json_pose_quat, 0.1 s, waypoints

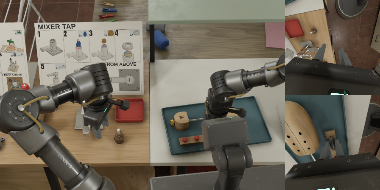R 503 -103 29, -1 0 -100, -100 -4 1, 17. L 418 300 242, -1 -1 -100, -88 47 0, 42. Base. Camera -462 226 1409, 65 -5 -76, -10 -99 -3
{"right": {"position": [0.503, -0.103, 0.029], "rotation": [0.004, 0.721, -0.693, -0.001], "gripper": 0.017}, "left": {"position": [0.418, 0.300, 0.242], "rotation": [0.004, 0.513, -0.858, 0.001], "gripper": 0.042}, "base": [0.000, 0.000, 0.000]}

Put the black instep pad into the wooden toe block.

{"right": {"position": [0.503, -0.103, 0.031], "rotation": [0.005, 0.724, -0.690, 0.003], "gripper": 0.000}, "left": {"rotation": [0.003, 0.515, -0.857, 0.002]}, "base": [0.000, 0.000, 0.001]}
